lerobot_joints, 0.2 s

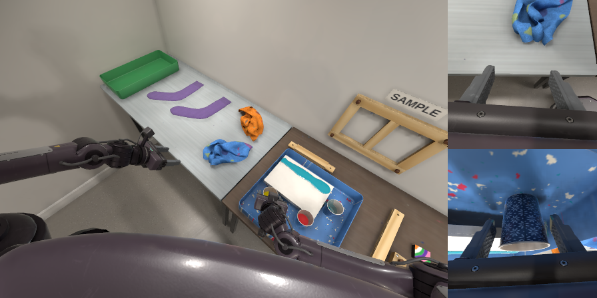R joints 23 39 -90 101 42 -61 58, 420 -122 41, 66 -9 -75, 13 99 0, 71. L joints 57 87 -95 115 -15 -4 69, 458 292 171, 54 -39 -75, -59 -80 0, 72. Torso joints 906. Base. Camera 125 15 766, 56 11 -82, 19 -98 0
{"right_j1.pos": 22.6, "right_j2.pos": 38.8, "right_j3.pos": -89.8, "right_j4.pos": 101.4, "right_j5.pos": 42.3, "right_j6.pos": -61.4, "right_j7.pos": 58.4, "right_grip.pos": 65, "left_j1.pos": 56.6, "left_j2.pos": 86.7, "left_j3.pos": -94.7, "left_j4.pos": 114.7, "left_j5.pos": -14.7, "left_j6.pos": -3.8, "left_j7.pos": 68.8, "left_grip.pos": 65, "t1.pos": 905.6, "forward.pos": 0.0, "left.pos": 0.0, "turn_left.pos": 0.0}

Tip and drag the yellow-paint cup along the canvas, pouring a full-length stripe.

{"right_j1.pos": 21.9, "right_j2.pos": 38.7, "right_j3.pos": -88.6, "right_j4.pos": 100.6, "right_j5.pos": 40.6, "right_j6.pos": -60.4, "right_j7.pos": 59.6, "right_grip.pos": 61, "left_j1.pos": 56.6, "left_j2.pos": 86.7, "left_j3.pos": -94.7, "left_j4.pos": 114.7, "left_j5.pos": -14.7, "left_j6.pos": -3.8, "left_j7.pos": 68.8, "left_grip.pos": 65, "t1.pos": 905.6, "forward.pos": 0.0, "left.pos": 0.0, "turn_left.pos": 0.0}
